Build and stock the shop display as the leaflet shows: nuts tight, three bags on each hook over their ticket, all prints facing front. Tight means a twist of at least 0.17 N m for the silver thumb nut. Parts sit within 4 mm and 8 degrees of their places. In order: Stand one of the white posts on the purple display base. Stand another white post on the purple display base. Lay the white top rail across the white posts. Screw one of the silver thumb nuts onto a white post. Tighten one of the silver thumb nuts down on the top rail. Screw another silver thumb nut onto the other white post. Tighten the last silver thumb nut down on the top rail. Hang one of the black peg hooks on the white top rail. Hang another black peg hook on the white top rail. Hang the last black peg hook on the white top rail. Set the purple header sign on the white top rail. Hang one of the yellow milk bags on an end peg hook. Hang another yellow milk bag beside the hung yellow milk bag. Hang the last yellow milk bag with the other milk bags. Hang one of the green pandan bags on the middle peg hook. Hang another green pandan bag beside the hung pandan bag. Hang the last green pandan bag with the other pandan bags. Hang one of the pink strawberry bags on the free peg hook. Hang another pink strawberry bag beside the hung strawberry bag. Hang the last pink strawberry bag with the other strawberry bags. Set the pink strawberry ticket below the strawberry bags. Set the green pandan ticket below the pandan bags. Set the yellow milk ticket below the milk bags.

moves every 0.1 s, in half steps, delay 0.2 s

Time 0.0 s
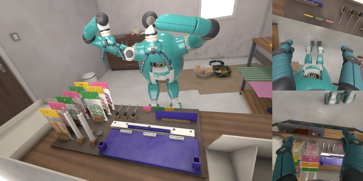C531 R449565468499600499599501487126t500425646i512574647m488574647e404534521 L511574420500600500401500512126t500575645i512426647m488426647e582540431

hold
R500496500 L500496500
R500486500e500488502 L500486500e498494500
R500474502e502474504 L500472502e496484500
R500464502498500500500e504462506 L500462502498500500500e496472504
R500454502e507452509 L500454502e496464506
R500446502e509444511 L500446500e495458508
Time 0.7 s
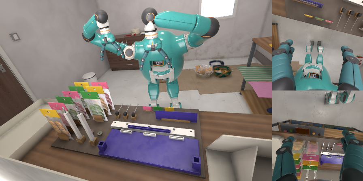C531 R449560468499600499599501487126t500425646i512574647m488574647e405529522 L511569421500600499401500512126t500575645i512426647m488426647e581537431

R500448500e509444511 L500448500e497456508
R500452500e509446511 L500450502e497456510
R500458502e507450511 L500456500e499458508
R500458502498500500500e507448513 L500456500498500500500e501456510
R500456500e509444515 L500456502e501454510
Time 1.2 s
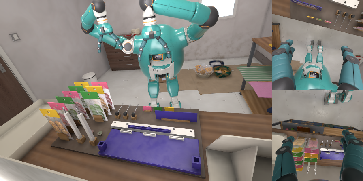C531 R450546469499600499599501488126t500425646i512574647m488574647e407514525 L511554421500600499401500512126t500575645i512426647m488426647e580525434

R500454500e511442515 L500454502e501454512
R500456502e511442515 L500456500e501454514
R500458502498500502500e511440517 L500458500e501454516
R500456502e515436521 L500456502e501450518
R500456502e517434521 L500456502e501452520
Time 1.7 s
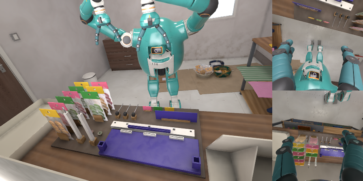C531 R450534469499600497599501488126t500425646i512574647m488574647e410498529 L511542421500600498401500512126t500575645i512426647m488426647e580512437

R500458502e519434521 L500458500e501454522
R498462500e521434521 L500462500e498454524
R498468498e523434518 L500470498e498460526
R498476496502500500500e525434516 L500478496e496466528
R498490494e522448507 L498492496502500500500e494478524
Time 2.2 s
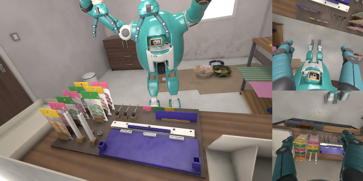C531 R450523469499600497599501488126t500425646i512574647m488574647e415480535 L512531421500600498401500512126t500575645i512426647m488426647e579499444

R498502494502500498500e510478499 L500508494504500500500
R498506496e500500494
Re496508496
hold
L500494504
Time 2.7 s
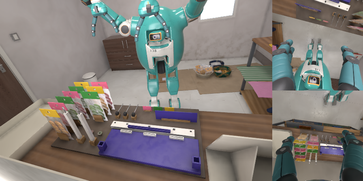C531 R449523468500600500599500488126t500425646i512574647m488574647e418474535 L511532420500600500401500512126t500575645i512426647m488426647e578498446

hold
hold
hold
hold
hold
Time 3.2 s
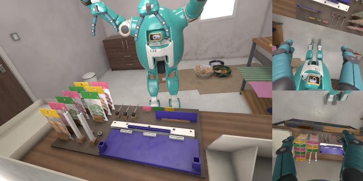C531 R449523468500600499599500488126t500425646i512574647m488574647e418474535 L511532420500600500401500512126t500575645i512426647m488426647e578497446

L500496500
Rt500505500i500495500m500495500 L504500500
Rt500512500i500488500m500488500 L518508505e524496498
L535518510
Rt500510499i500490499m500490499 L561530518
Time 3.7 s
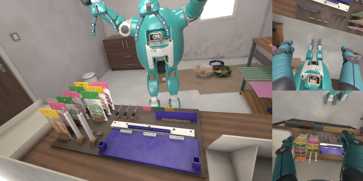C531 R449523468500600499599500488126t500428646i512571647m488571647e418474535 L512532421500600500401500512126t500575645i512426647m488426647e578497446

Rt500507500i500489500m500489500 L581540523
Rt500506500i500489500m500489500 L591546524
Rt500506500i500488500m500488500 L592548526
Rt500506500i500489500m500489500 L594548528
Rt500507500i500489500m500489500 L594548528
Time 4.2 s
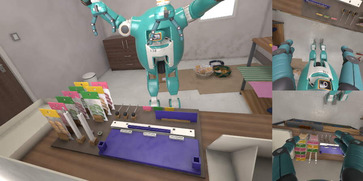C531 R449523468500600499599500488093t500442646i512553647m488553647e418474536 L531542426499600499401499512126t500575645i512426647m488426647e599501444

Rt500508500i500488500m500488500 L594550526
Rt500509500i500488500m500488500 L594550526
Rt500509500i500488500m500488500 L594548526e593516542
Rt500509500i500488500m500488500 L594548528
Rt500509500i500495500m500495500 L594550528
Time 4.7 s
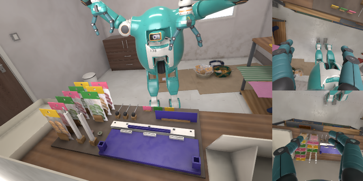C531 R449523468500600499599500488063t500454646i512534647m488534647e418474536 L559557434499600499401499512126t500575645i512426647m488426647e632510453

Rt500511500i500495500m500495500 L594550526
Rt500512500 L592550526
Rt500503499i500496499m500496499 L590552528
Rt500511497i500489497m500489497 L588556530
Rt500503500i500498500m500498500 L586560532
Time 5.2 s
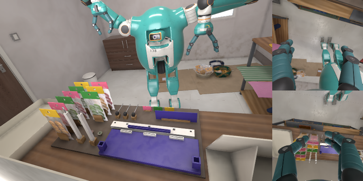C531 R449522468500600499599500488040t500469646i512526647m488526647e418474536 L584571442499600499401499512126t500575645i512426647m488426647e654514471

Rt500511498i500494499m500494499 L580564535
Rt500500501i500505501m500505501 L576568537
L570574539
Ri500505501m500505501 L563578540
L555582542500502500500
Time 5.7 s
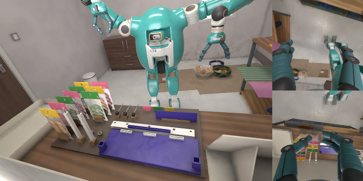C531 R449522468500600499599500488029t500476644i512522646m488522646e418474536 L604587451500600499401500512126t500575645i512426647m488426647e664512489

L547586543
L541588547
L535590548
L525594548
L517596547
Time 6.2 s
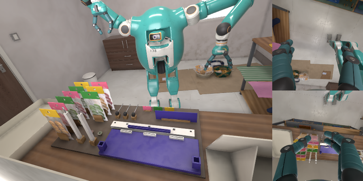C531 R449522468500600499599500488035t500473645i512526647m488526647e418474536 L617611463500600500401500513126t500575645i512426647m488426647e668512500

L513596547e503548478
L507596549
L503596548
L501596548
L501598550
